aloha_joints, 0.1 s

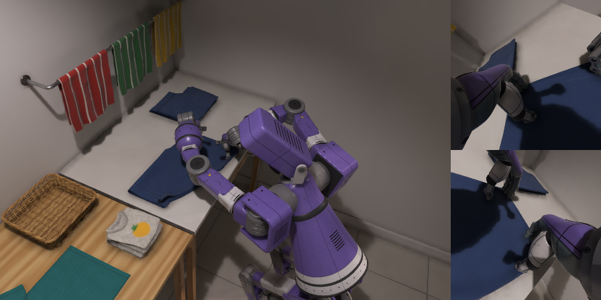R joints 135 28 -100 111 61 -97 114, 549 -79 838, 1 0 -100, 85 -53 1, 60, tips 15 9 124, 21 84 125, 4 84 125, -12 84 122. L joints 121 6 -75 40 89 -60 -21, 716 -25 838, 0 -1 -100, -62 78 -1, 60, tips 15 -9 124, 21 -84 125, 4 -85 125, -12 -83 122. Torso joints 264. Base. Camera -331 805 2032, 51 -51 -69, -67 -74 5
[2.119, 0.111, -1.316, 0.705, 1.558, -1.051, -0.375, 0.63, 0.015, -0.009, 0.124, 0.021, -0.084, 0.125, 0.004, -0.085, 0.125, -0.012, -0.083, 0.122, 2.360, 0.491, -1.753, 1.930, 1.067, -1.686, 1.990, 0.63, 0.015, 0.009, 0.124, 0.021, 0.084, 0.125, 0.004, 0.084, 0.125, -0.012, 0.084, 0.122, 0.264, 0.000, 0.000, 0.000]

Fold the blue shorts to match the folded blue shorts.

[2.114, 0.113, -1.317, 0.705, 1.558, -1.053, -0.377, 0.44, 0.016, -0.026, 0.123, 0.021, -0.075, 0.125, 0.004, -0.080, 0.125, -0.013, -0.079, 0.122, 2.352, 0.486, -1.756, 1.927, 1.064, -1.683, 1.994, 0.45, 0.016, 0.025, 0.123, 0.021, 0.075, 0.125, 0.004, 0.080, 0.125, -0.012, 0.079, 0.122, 0.264, 0.000, 0.000, 0.000]
